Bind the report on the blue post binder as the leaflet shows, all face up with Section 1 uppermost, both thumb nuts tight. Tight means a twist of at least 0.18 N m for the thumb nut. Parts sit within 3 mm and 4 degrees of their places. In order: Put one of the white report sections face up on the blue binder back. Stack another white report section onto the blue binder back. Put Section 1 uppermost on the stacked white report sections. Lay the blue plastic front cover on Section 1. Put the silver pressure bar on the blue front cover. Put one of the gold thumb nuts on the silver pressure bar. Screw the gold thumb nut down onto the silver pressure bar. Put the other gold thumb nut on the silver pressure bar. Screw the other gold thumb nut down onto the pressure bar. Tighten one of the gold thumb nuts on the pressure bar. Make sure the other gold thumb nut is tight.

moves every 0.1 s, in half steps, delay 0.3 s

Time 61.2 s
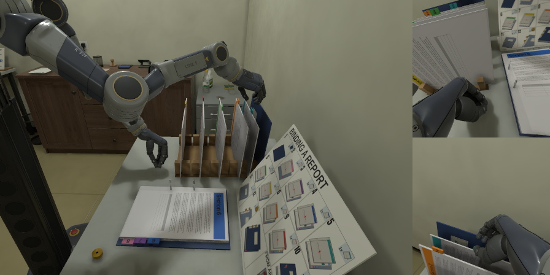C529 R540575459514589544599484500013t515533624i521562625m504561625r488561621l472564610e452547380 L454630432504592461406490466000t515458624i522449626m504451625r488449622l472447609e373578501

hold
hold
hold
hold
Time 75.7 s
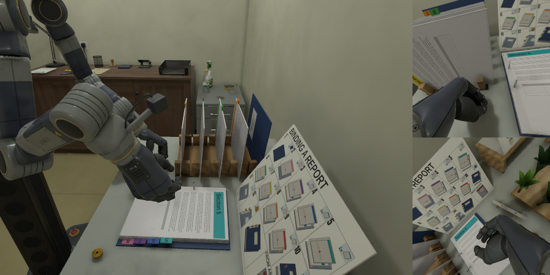C529 R481579358523559578547563438014t515533624i521561625m504561625r487561622l473563609e396575359 L454630432504592461406490466000t515458624i522449626m504451625r488449622l472447609e373578501

R528466591485474482500
R531478597485474485500
R531490601485474485500
R532496604486476483500
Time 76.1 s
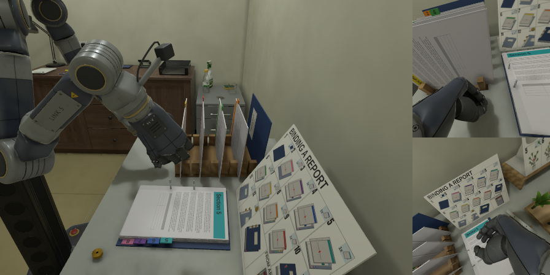C529 R486568373514566574567548444014t515533624i521561625m504561625r487561622l473563609e403573356 L454630432504592461406490466000t515458624i522449626m504451625r488449622l472447609e373577501

R532496604486478483500
R530496603485478485500
R530498603485476485500
R530498603486476483500
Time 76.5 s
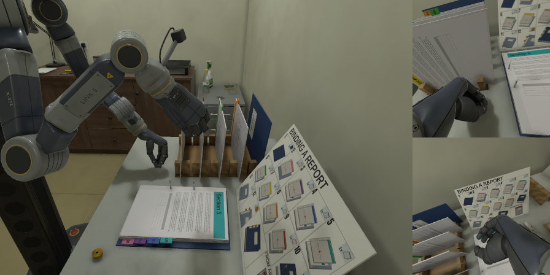C529 R492566393509572568581535452014t515533624i521561625m504561625r487561622l473563609e409572356 L454630432504592461407490466000t515458624i522449626m504451625r488449622l472447609e373577501

R531498601486476483500
R533498602485476485500e567468516
R532496604485478485500e568464521
R530498603488478484500e565464531
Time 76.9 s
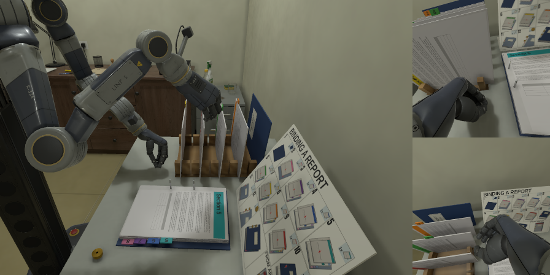C529 R501566419505580560593519467014t515533624i521561625m504561625r487561622l473563609e424567359 L454630432504592461407490466000t515458624i522449626m504451625r488449622l472447609e373577501

R530502599488476484500
R526512585487480486500
R520524568489484487500
R514536553491484491500
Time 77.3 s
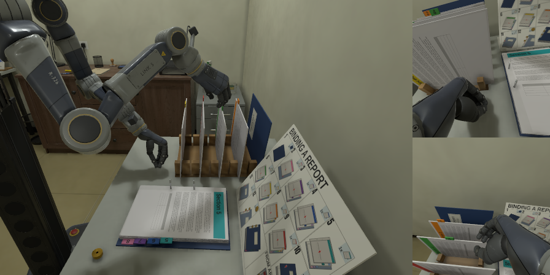C529 R507566439504585553598507482014t515533624i521561625m504561625r487561622l473563609e436560363 L454630432504592461407490466000t515458624i522449626m504451625r488449622l472447609e373578501

R512544541493486492500
R509542530495490493500
R506534519496494495500
R501518510497498496500
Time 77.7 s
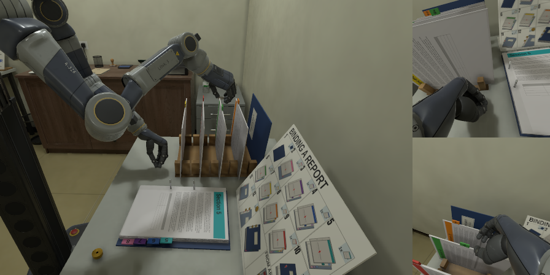C529 R513571455504589545600497496014t515533624i521561625m504561625r487561622l473563609e443556371 L454630432504592461406490466000t515458624i522449626m504451625r488449622l472447609e373578501

hold
R498498499
Re505492496
hold
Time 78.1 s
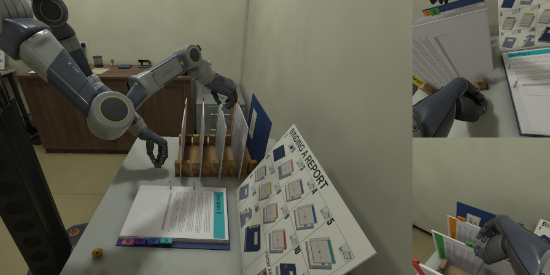C529 R514579460505590542600493502014t515533624i521561625m504561625r487561622l473563609e443557374 L454630432504592461406490466000t515458624i522449626m504451625r488449622l472447609e373578501

hold
hold
hold
R496514500
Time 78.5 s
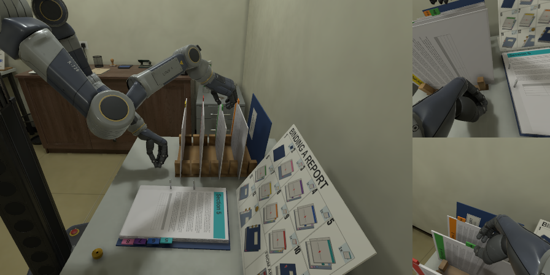C529 R515578460505590542600493502014t515533624i521561625m504561625r487561622l473563609e443556374 L454630432504592461407490466000t515458624i522449626m504451625r488449622l472447609e373577501

R496530500
R496536498
R496532498t500503500i500497500m500496500r500497500l500496500
R494524499t500504500i500496500
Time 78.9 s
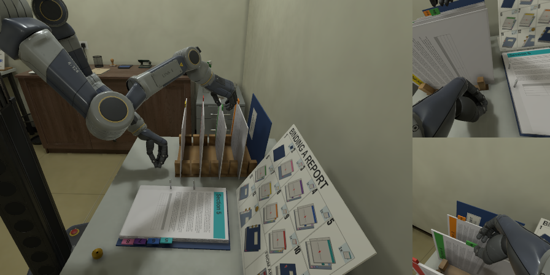C529 R514581460505590542600493502014t515533624i521561625m504561625r487561622l473563609e443557374 L454630432504592461406490466000t515458624i522449626m504451625r488449622l472447609e373577501

R494516499t500499500i501500500m501500500r500497500
R493514501t501506498i500497499m501499499
R493512501t500501500i500499500m500499500
R496506500t501508498i500496499m500497499
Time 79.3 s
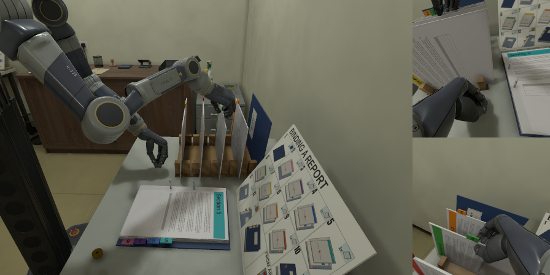C529 R514587460505590542600493502008t515535624i521558625m504558625r487559622l473560610e440560374 L454630432504592461406490466000t515458624i522449626m504451625r488449622l472447609e373577501

Rt501515494i500492497m500495498
Rt502522490i499488495m500493497
Rt502518492i499489496m500495498r500495500l500496500
hold
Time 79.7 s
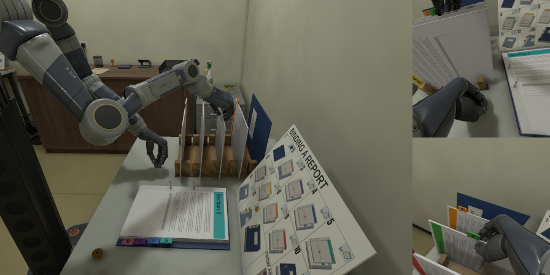C529 R513590459505590542600493502001t516540623i521556624m504557624r487558622l473560609e439561374 L454630432504592461406490466000t515458624i522449626m504451625r488449622l472447609e373577501

R496498500i500488496m501494498l500496500
Rt502518492i499488495r501496498
Rt502519492i499488495m500494498r501495498
Ri499488495r501496498l500498499
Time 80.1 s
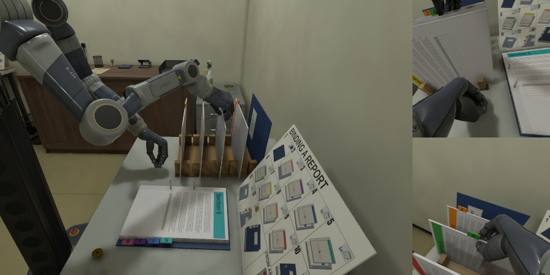C529 R513590459505590542600493502000t516542622i521556624m504556624r487555622l473556610e439561374 L454630432504592461406490466000t515458624i522449626m504451625r488449622l472447609e373577501

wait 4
R498500499
hold
hold
hold
R497498501
R500478500499498502500
R502456501499494502500
R504432500500488504500e537464491
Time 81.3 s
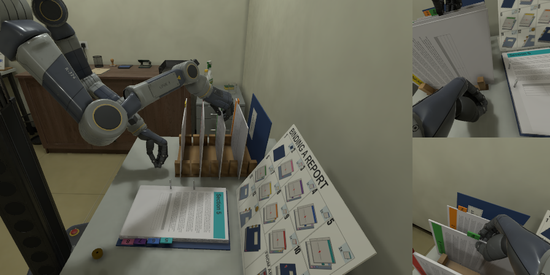C529 R513590459505590543600493502000t516542622i521555624m504555624r488554622l472555609e438561373 L454630432504592461406490466000t515458624i522449626m504451625r488449622l472447609e373577501

R505416498499482506500m501494497r500498499l501500500e545452488
R506412489499480506500e541450488
R504418475499480506500e530456482
R505442441500486504500e508476465
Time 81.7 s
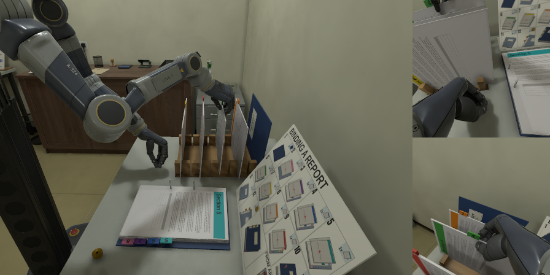C529 R514582459501591542600495507000t516542622i521555625m504554624r488553621l472554609e443557372 L454630432504592461406490466000t515458624i522449626m504451625r488449622l472447609e373578501

R503466411501494503500e488496448
R501480398e474506443
R500486395e470508447
R502488396e469506449
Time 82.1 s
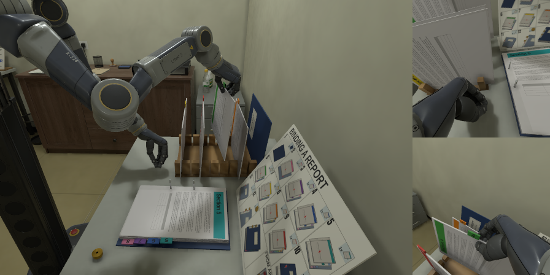C529 R515565453492591541598499521000t516542622i521555625m504554624r488553621l473554609e448549367 L454630432504592461406490466000t515458624i522449626m504451625r488449622l472447609e373577501

R502488396e470504454
R502486396e471502457
R499488397e472498460
R501488398e473496462
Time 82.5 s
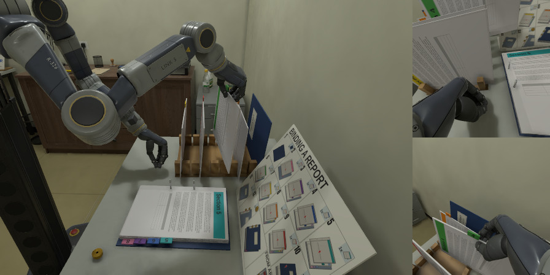C529 R516562426491591542598500521000t516542622i521555625m504554624r488553621l473554609e440551352 L454630432504592461406490466000t515458624i522449626m504451625r488449622l472447609e373578501

R502488396e476494464
R500488395e479492468
R497488401499504502500e480490471
R487490420502514508500e479494475
